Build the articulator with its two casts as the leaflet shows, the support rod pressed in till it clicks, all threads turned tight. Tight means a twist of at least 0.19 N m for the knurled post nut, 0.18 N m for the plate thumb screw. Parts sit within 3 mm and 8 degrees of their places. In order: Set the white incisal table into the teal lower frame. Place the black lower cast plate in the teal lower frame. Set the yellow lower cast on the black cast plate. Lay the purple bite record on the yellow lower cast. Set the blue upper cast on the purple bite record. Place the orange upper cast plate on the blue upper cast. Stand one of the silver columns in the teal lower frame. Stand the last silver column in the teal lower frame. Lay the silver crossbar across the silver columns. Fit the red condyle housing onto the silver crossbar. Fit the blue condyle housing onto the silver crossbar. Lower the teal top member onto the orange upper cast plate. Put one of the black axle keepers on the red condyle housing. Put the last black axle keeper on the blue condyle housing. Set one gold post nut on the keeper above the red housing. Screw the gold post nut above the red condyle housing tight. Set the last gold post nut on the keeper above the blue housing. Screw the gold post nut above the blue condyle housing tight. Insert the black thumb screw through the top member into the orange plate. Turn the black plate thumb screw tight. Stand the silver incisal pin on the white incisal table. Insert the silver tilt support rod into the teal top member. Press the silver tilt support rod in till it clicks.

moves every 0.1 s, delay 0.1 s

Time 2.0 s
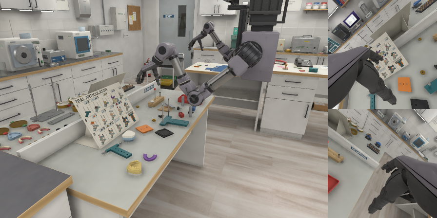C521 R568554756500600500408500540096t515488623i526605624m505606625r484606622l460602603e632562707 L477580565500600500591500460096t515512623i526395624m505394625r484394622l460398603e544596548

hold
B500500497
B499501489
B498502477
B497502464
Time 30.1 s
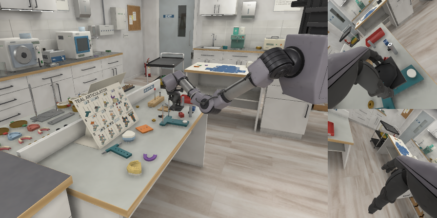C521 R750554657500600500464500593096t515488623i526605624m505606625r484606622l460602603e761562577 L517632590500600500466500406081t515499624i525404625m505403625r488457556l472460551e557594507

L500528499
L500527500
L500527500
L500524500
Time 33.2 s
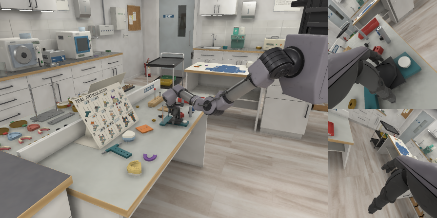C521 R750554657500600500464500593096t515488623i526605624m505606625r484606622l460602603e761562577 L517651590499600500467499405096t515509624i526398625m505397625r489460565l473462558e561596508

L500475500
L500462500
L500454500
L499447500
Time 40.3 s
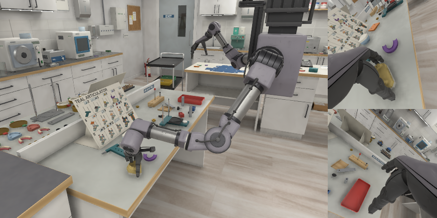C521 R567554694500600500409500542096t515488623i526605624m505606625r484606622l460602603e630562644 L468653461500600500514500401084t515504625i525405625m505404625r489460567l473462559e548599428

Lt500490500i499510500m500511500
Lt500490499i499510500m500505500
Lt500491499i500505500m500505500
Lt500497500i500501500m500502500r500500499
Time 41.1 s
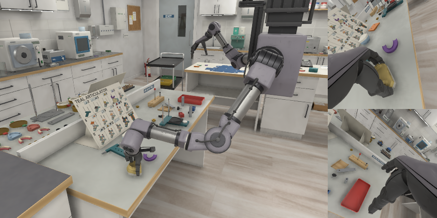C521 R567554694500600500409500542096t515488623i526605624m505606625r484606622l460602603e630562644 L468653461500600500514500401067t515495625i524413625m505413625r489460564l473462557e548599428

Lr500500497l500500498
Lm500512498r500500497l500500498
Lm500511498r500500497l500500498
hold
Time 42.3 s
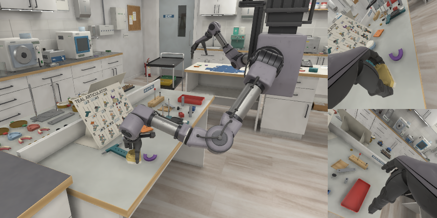C521 R567554694500600500409500542096t515488623i526605624m505606625r484606622l460602603e630562644 L468635461500600500514500401067t515495625i524414625m505414625r488458556l472461551e547594421

hold
hold
hold
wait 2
B500496501
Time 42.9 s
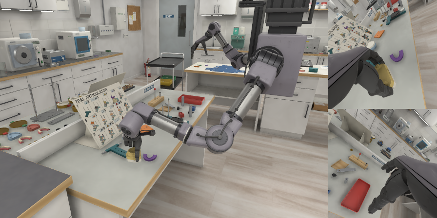C521 R567554694500600500409500542096t515488623i526605624m505606625r484606622l460602603e630562644 L468634461500600500514500401067t515495625i524414625m505414625r488457556l472460551e547594421

B500490502
B499482504
B499475506
L500500500 B499468508
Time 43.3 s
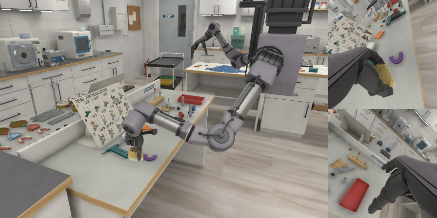C521 R568554699500600500409500541096t515488623i526605624m505606625r484606622l460602603e632562649 L472634465500600500515500401067t515495625i524414625m505414625r488457556l472460551e551594426

B500462510
B500455512
B500449513
B499445513
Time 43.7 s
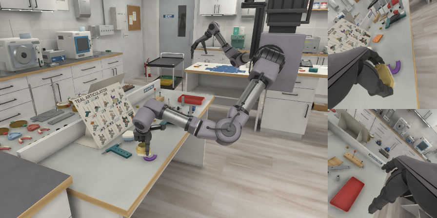C521 R569554713500600500407500538096t515488623i526605624m505606625r484606622l460602603e635562666 L481634476500600500518500402067t515495625i524414625m505414625r488457556l472460551e561594440

B499440515
B499435516
B499431517
B499428518
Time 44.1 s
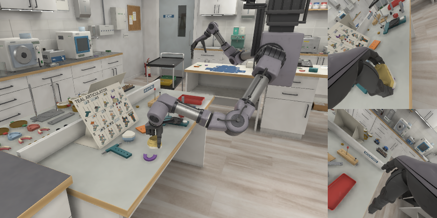C521 R571554737500600500406500533096t515488623i526605624m505606625r484606622l460602603e639562690 L495634496500600500523500403067t515495625i524414625m505414625r488457556l472460551e576594461

B500428519
B500426519
B500425519
B499426518
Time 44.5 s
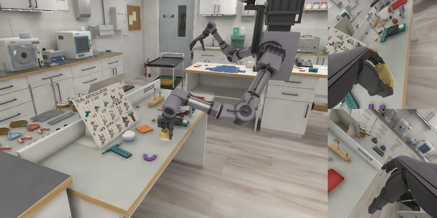C521 R572554759500600500404500528096t515488623i526605624m505606625r484606622l460602603e641562719 L508634515500600500528500404067t515495625i524414625m505414625r488457556l472460551e591594487

B499426518
B499427518
B500429518
B500431518
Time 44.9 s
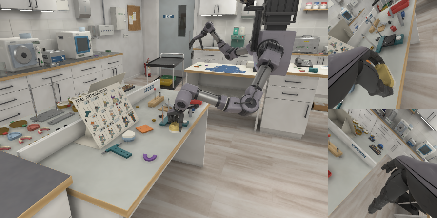C521 R571554783500600500403500523096t515488623i526605624m505606625r484606622l460602603e643562747 L520634536500600500533500406067t515495625i524414625m505414625r488457556l472460551e605594512

B500435517
B499441515
B499446513
B499450512
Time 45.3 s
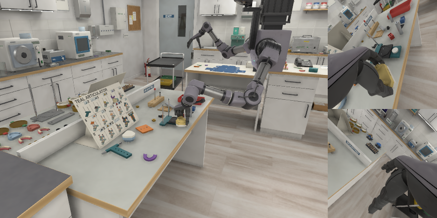C521 R569554806500600500402500518096t515488623i526605624m505606625r484606622l460602603e643562771 L531634556500600500538500407067t515495625i524414625m505414625r488457556l472460551e616594535

B500457511
B500462510
B499469508
B499476506
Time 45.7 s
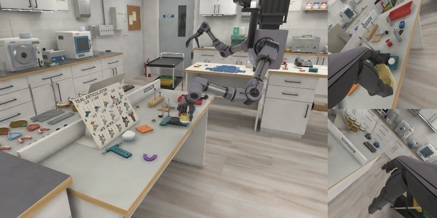C521 R568554818500600500401500516096t515488623i526605624m505606625r484606622l460602603e642562786 L536634568500600500540500408067t515495625i524414625m505414625r488457556l472460551e622594549

B500484504
B500491502
hold
hold
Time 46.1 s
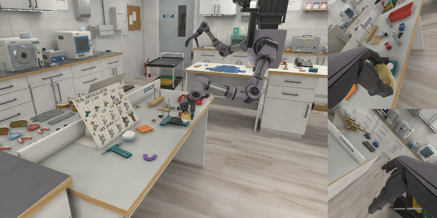C521 R567554821500600500401500515096t515488623i526605624m505606625r484606622l460602603e642562790 L537634570500600500540500409067t515495625i524414625m505414625r488457556l472460551e624594553

hold
hold
hold
L498494502500494500500
L496490504500487500500
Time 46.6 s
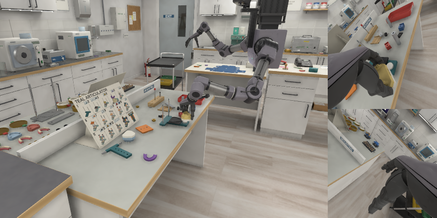C521 R567554820500600500401500515096t515488623i526605624m505606625r484606622l460602603e642562790 L537633570500600500543500410067t515495625i524414625m505414625r488457556l472460551e624594553

L493493507500478500500
L490497509500471500500
L489500511500467500500
L489499511500465501500
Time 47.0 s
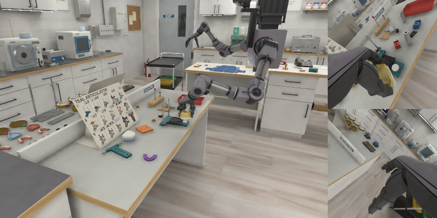C521 R568554821500600500401500515096t515488623i526605624m505606625r484606622l460602603e642562790 L534632573501600500570500428067t515495625i524414625m505414625r488457556l472460551e628598555

L489499512500465501500
L488500512500465500500
L487499512499464500500
L488499512499464500500
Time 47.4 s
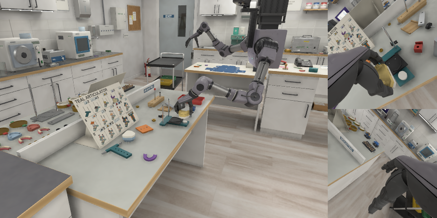C521 R568554821500600500401500515096t515488623i526605624m505606625r484606622l460602603e642562790 L529632577501600501596500471067t515495625i524414625m505414625r488457556l472460551e629607569

L489500512499464500500
L488500511499465500500
L488500512499465500500
L488499512499464500500
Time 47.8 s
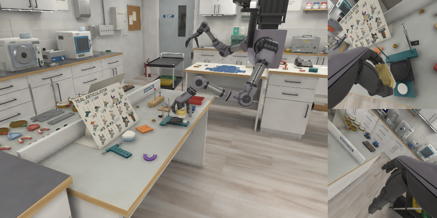C521 R567554821500600500401500515096t515488623i526605624m505606625r484606622l460602603e642562790 L524632582500600501598500522067t515495625i524414625m505414625r488457556l472460551e623612590

L488499512499464500500
L488499512499465500500
L488500512499465499500
L488502512499465499500
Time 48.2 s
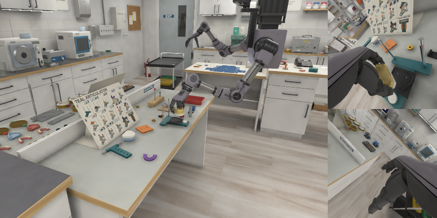C521 R567554821500600500401500515096t515488623i526605624m505606625r484606622l460602603e642562790 L519632587499600501574500567067t515495625i524414625m505414625r488457556l472460551e614608607

L489511511499466499500
L491520509500471500500
L494526506500481500500
L497525503500492500500
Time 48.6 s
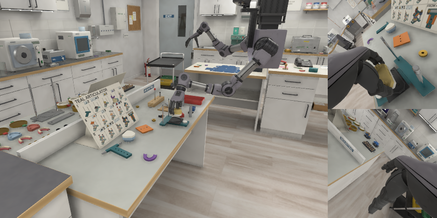C521 R567554821500600500401500515096t515488623i526605624m505606625r484606622l460602603e642562790 L515638591499600500538500593067t515495625i524414625m505414625r488457556l472460551e605601614

L500517501
hold
hold
hold
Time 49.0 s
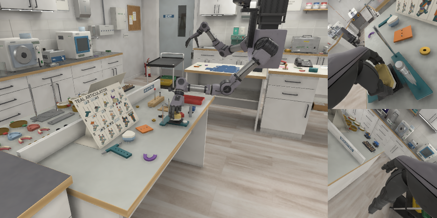C521 R567554821500600500401500515096t515488623i526605624m505606625r484606622l460602603e642562790 L514643591500600500534500594067t515495625i524414625m505414625r488457556l472460551e605601615

L499502499499500498500
L498505499499501497500
L498507500
L499506500
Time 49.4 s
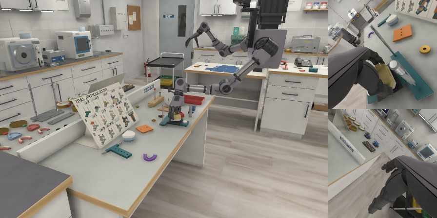C521 R567554821500600500401500515096t515488623i526605624m505606625r484606622l460602603e642562790 L514645591502600500535500594067t515495625i524414625m505414625r488457556l472460551e604600615

L500504500
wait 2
Lt501483499i500508500m500508498
Lt500494500i500503500m500503499
Lt500501500i500499500m500499500
hold
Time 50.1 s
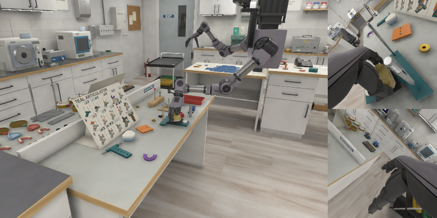C521 R567554821500600500401500515096t515488623i526605624m505606625r484606622l460602603e642562790 L514646591502600500535500594071t515498625i524412625m505412625r488457556l472460551e604600615

Li500499500
Lt500500501i500499500m500499500
Lt500502500i500497500m500497500
Lt500507500i501492500m500491500r500501503l500501502
Lm500492500r500503506l500502505
Lt500504500m500495500r500503506l501502506
L500498500t500499500r500502507l500501505
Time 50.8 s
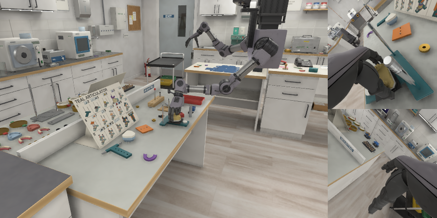C521 R567554821500600500401500515096t515488623i526605624m505606625r484606622l460602603e642562790 L514646591502600500535500594085t514505625i525405625m505404625r489459561l473462556e604600615

L500489500l500501503
L500478500l500500502
L499468500r500500502
L499463500l500500501
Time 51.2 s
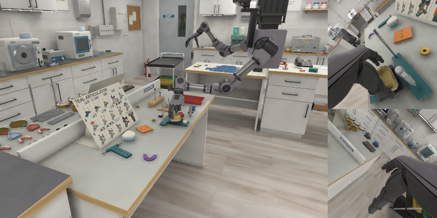C521 R567554821500600500401500515096t515488623i526605624m505606625r484606622l460602603e642562790 L514638591502600500535500594083t515502625i525404625m505404625r489460565l473462559e603600615

L500457500
L500454500
L500451500
L500454500
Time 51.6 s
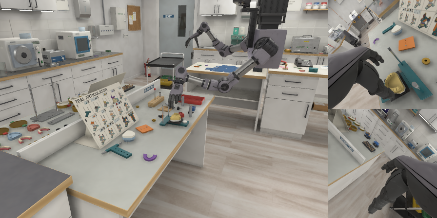C521 R567554821500600500401500515096t515488623i526605624m505606625r484606622l460602603e642562790 L514617591502600500535500594083t515503625i525404625m505404625r489460566l473462559e600596615

L500461500
L500473500
L500485500
hold
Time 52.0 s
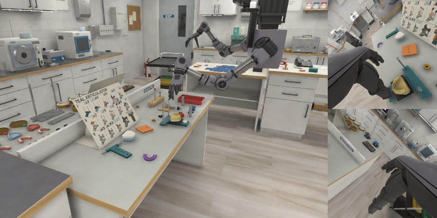C521 R567554821500600500401500515096t515488623i526605624m505606625r484606622l460602603e642562790 L514607591502600500535500594083t515503625i525404625m505404625r489460566l473462559e596592616

L500500500
hold
B500501500
L500500500 B503506500
B509516500
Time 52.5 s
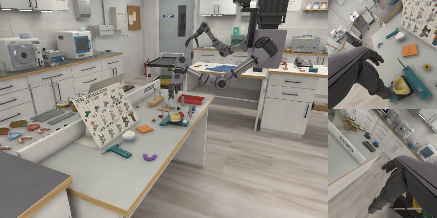C521 R567554820500600500401500515096t515488623i526605624m505606625r484606622l460602603e642562789 L514607591502600500535500594083t515503625i525404625m505404625r489460566l473462559e595592615

B516529500
B522540500
B527549500
B531554501
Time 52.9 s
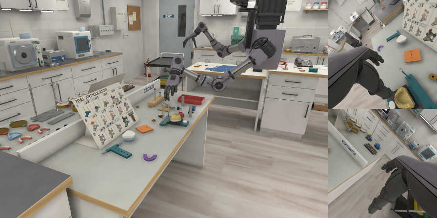C521 R557554806500600500401500515096t515488623i526605624m505606625r484606622l460602603e631562776 L503607577502600499535500594083t515503625i525404625m505404625r489460566l473462559e585592602

B532556501
B532557500
B530553500
B527549500
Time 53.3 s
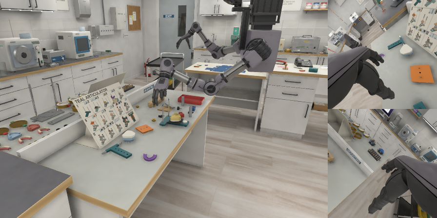C521 R538554782500600500401500515096t515488623i526605624m505606625r484606622l460602603e614562755 L485607553502600499535500594083t515503625i525404625m505404625r489460566l473462559e568592580

B523542500
B518532500
B511520500
hold
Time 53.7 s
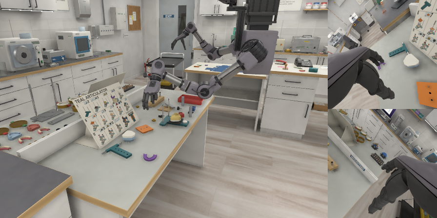C521 R529554772500600500401500515096t515488623i526605624m505606625r484606622l460602603e604562742 L476607542502600500535500594083t515503625i525404625m505404625r489460566l473462559e558592567

hold
hold
hold
hold
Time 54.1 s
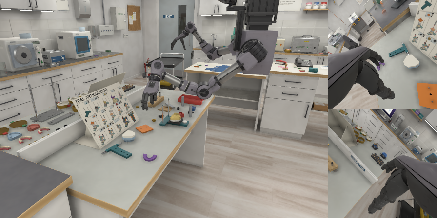C521 R530554772500600500401500515096t515488623i526605624m505606625r484606622l460602603e604562742 L476607543502600500535500594083t515503625i525404625m505404625r489460566l473462559e558592567

hold
L501506491500507500500t500501500i500498500m500499500
L501513480500515500500
L503522467500523500500
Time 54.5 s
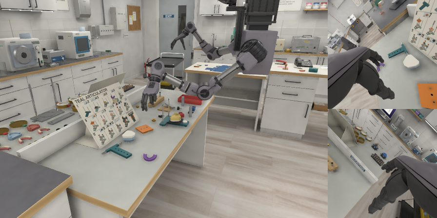C521 R530554772500600500401500515096t515488623i526605624m505606625r484606622l460602603e604562742 L477609539502600499544500590085t515503625i525403625m505403625r489460566l473462559e560595564

L503527459501529501500
L503529455501532501500
L503530453501534501500
L503531452500536501500
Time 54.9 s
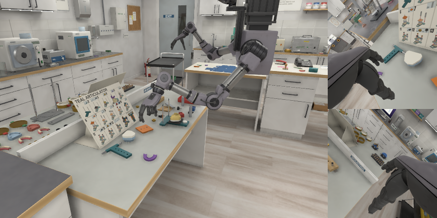C521 R530554772500600500401500515096t515488623i526605624m505606625r484606622l460602603e604562741 L478623518502600499583499556086t514504625i525402625m505403625r489460566l473462559e572604541

L504531453501535501500
L503532453501535501500
L503532453501534501500
L503533457501531501500
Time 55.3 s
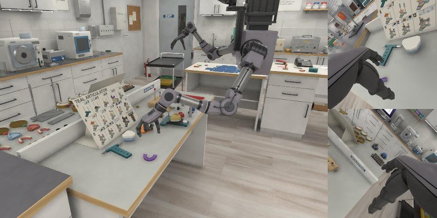C521 R530554772500600500401500515096t515488623i526605624m505606625r484606622l460602603e604562741 L479635502501600499599499515086t515504625i525402625m505403625r489460566l473462559e582600516

L503536461501527501500
L502535474501517501500
L501530489501508501500
L500518498
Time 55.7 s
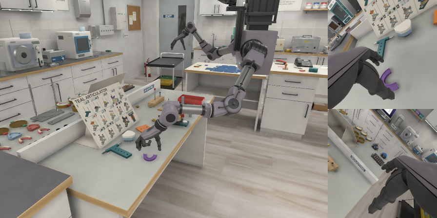C521 R530554772500600500401500515096t515488623i526605624m505606625r484606622l460602603e604562741 L480650491500600501599500488086t515504625i525402625m505403625r489460566l473462559e581595510

hold
L499500499
hold
L500502501
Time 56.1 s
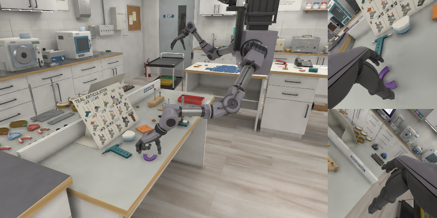C521 R530554772500600500401500515096t515488623i526605624m505606625r484606622l460602603e604562741 L480650490500600500599500488086t515504625i525402625m505403625r489460566l473462559e581595511

L500510501500499500500
L500518501
L500515501500499500500
hold
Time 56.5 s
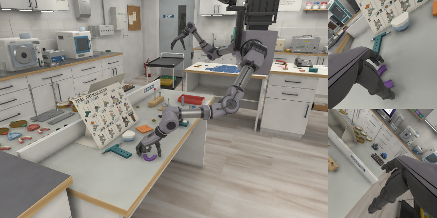C521 R530554772500600500401500515096t515488623i526605624m505606625r484606622l460602603e604562741 L480655491500600501599500489086t515504625i525402625m505403625r489460566l473462559e579596513

Lm500499500
hold
Li500503500m500502500
Lt500496499i499507500m500506500
Lt501493499i499509500m500509500
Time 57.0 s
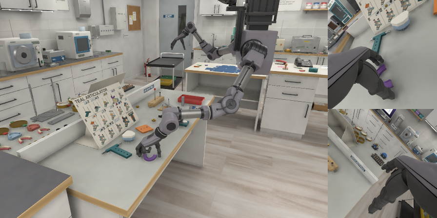C521 R529554772500600500401500515096t515488623i526605624m505606625r484606622l460602603e604562741 L480655491500600500599500489080t515501624i525407625m505406625r489460566l473462559e580596513

Lt500490499i499510500m500512500
Lt500490500i499506500m500511500
Lt500494500i499506500m500505500
Lt500497500i500502500m500499500
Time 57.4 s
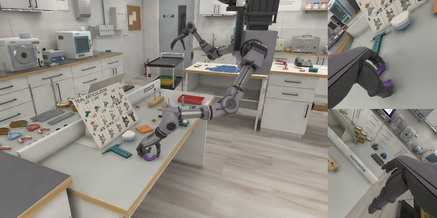C521 R530554772500600500401500515096t515488623i526605624m505606625r484606622l460602603e604562741 L480655491500600500599500489066t515494624i524413625m505414625r489460566l473462559e580596513

Lt501493500i500504500m500501500r500500499l500500499
Lt501488500i500506500m500503500r500500497l500500497
L500501500t501487500i499507500m500505500
Lr500500497
Lt501487500i499509500m500506500r500500497l500500498
